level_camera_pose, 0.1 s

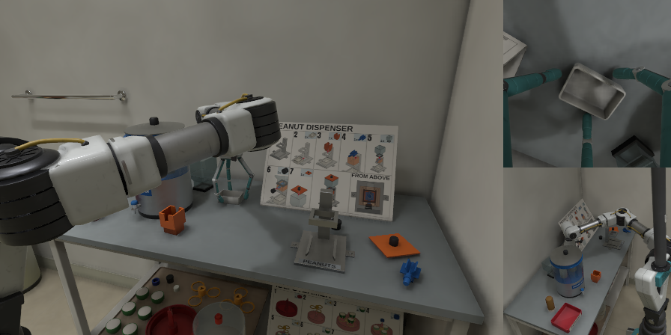R -82 457 955, 0 100 0, -96 0 28, 83, tips 0 -48 200, 42 24 200, -42 24 200. Base. Camera 480, -1 35 94, 100 3 0
R480614489500600500404500528083t500500500i500500500m500500500 B500500500

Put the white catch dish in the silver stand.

R480614489500600500404500528064t500512500i487493500m513493500
